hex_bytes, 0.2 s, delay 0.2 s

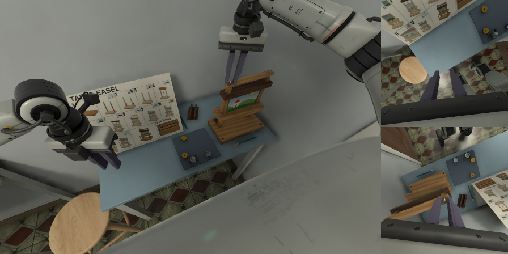R 151 324 467, 0 100 0, -99 0 12, 18. L -248 427 180, 0 100 0, 100 0 1, 30. Base. Head -23 53. Camera 1354, 0 80 61, 100 0 0

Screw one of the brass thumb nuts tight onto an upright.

9738377FB7FE7FD6EBC90800800800800800800C3D800800800800800
